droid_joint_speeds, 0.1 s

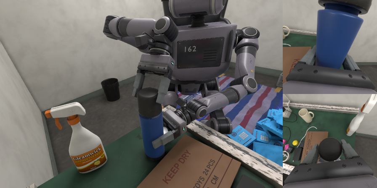R joints 124 30 -113 91 -100 80 82, 579 -219 254, 57 -27 -77, -41 -91 2, 71. L joints 55 -12 -63 54 -139 10 1, 581 -227 96, 56 -82 -12, -82 -57 0, 77. Torso joints 97. Camera 946 -156 477, -85 -19 -49, -15 98 -12

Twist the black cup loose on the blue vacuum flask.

[-0.13, 0.56, 0.21, 0.26, 0.13, -0.68, -1.42, 0.35, 0.00, 0.00, 0.00, 0.00, 0.00, 0.00, 0.00, 0.28, 0.000]
